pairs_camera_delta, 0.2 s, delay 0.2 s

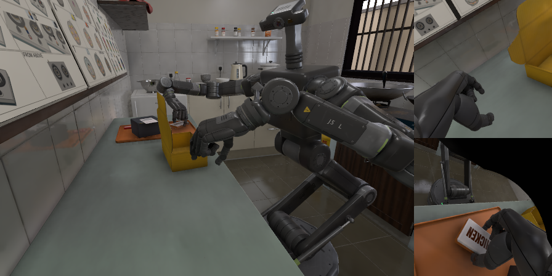R -148 -81 1225, -4 97 25, 81 18 -56, 34, tips 15 12 124, 15 79 126, 6 44 71, -10 40 63, -21 39 57. L -1 48 552, -23 83 51, 97 21 10, 28, tips 14 -17 124, 15 -77 125, 7 -44 74, -10 -41 66, -21 -39 60. Base. Camera 1169, -1 -95 -33

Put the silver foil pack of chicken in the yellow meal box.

R: position x=+1 y=-77 z=-35 rotation rx=+0.0 ry=+1.3 rz=+0.4 grip=-15 thumb thumb_x=+0 thumb_y=+11 thumb_z=-1 index index_x=+1 index_y=-13 index_z=-2 middle middle_x=+0 middle_y=+0 middle_z=-5 ring ring_x=+0 ring_y=+0 ring_z=-4 little little_x=+0 little_y=+0 little_z=-3 | L: position x=+0 y=+0 z=+0 grip=+1 thumb thumb_x=+0 thumb_y=+0 thumb_z=+0 index index_x=+0 index_y=+0 index_z=+0 middle middle_x=+0 middle_y=+0 middle_z=-1 little little_x=+1 little_y=+0 little_z=-1 | base forward=+0 left=+0 turn_left=+0.0
